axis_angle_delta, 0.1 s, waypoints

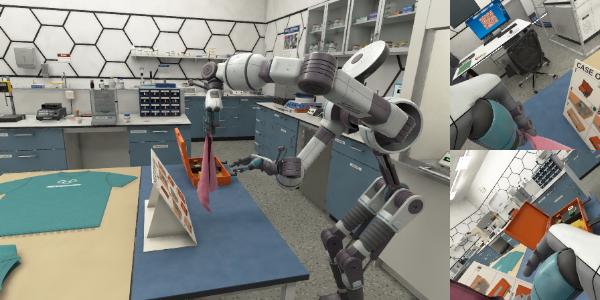R 722 97 1006, 97 16 -20, 17 -99 0, 20, tips 22 30 153, 22 86 155, 9 54 93. L 836 169 1189, 1 0 -100, 8 -100 0, 0, tips 13 -58 150, 32 -56 153, 9 -56 79. Base. Camera 903 1322 1445, -10 -95 -28, -99 10 3

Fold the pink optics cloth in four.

right position: 1.4 -0.3 -0.3; rotation: -0.02 -0.08 1.00 6.0; gripper: 1.4; thumb: 0.0 0.5 -0.1; index: 0.1 -0.6 -0.1; middle: 0.0 0.0 -0.1
left position: 0.0 0.1 0.0; rotation: 0.04 0.04 -1.00 0.7; thumb: 0.9 -1.1 -0.4; index: -0.4 1.2 -0.6; middle: 0.0 0.0 0.0
base: 0.0 0.0 0.0
